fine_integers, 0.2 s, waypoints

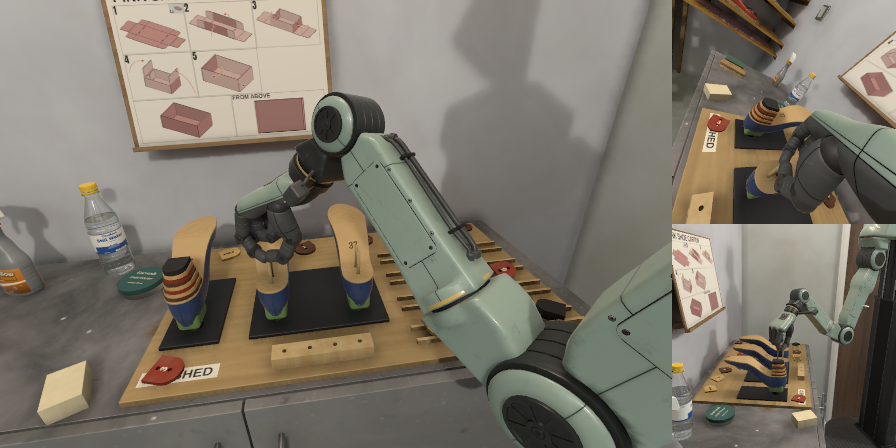R 603 176 144, 8 5 -100, 83 54 9, 0, tips 22 50 127, 26 63 132, 8 53 80, -14 50 71. Base. Camera 144 282 423, 80 -41 -43, -47 -88 -5
60267,17594,14378,14731,27221,1294,0,2243,4989,12744,2590,6316,13236,822,5310,7959,-1373,5003,7074,0,0,0

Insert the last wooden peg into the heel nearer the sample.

60285,17646,16078,14716,27229,1224,3481,1794,1539,14594,2086,9631,14678,822,5301,8689,-1373,4900,7804,11,0,-1
